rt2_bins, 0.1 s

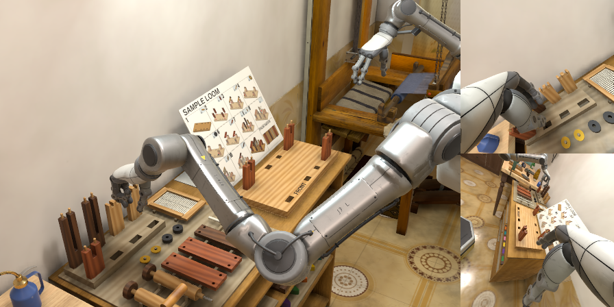R 648 -269 1003, 0 0 -100, 13 99 0, 104, tips 9 -10 133, 26 112 135, 6 113 135, -10 43 72. L 575 677 928, 9 4 -99, -92 -39 -10, 24, tips 15 -31 135, 25 -71 135, 7 -70 135, -11 -43 72. Base. Camera -424 1069 1678, 71 -49 -51, -58 -82 -2

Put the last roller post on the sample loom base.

0 128 128 128 128 128 128 0 128 128 128 128 128 128 128 128 128 128 128 128 125 147 129 128 127 128 196 128 128 128 128 128 128 128 128 128 128 128 128 128 128 128
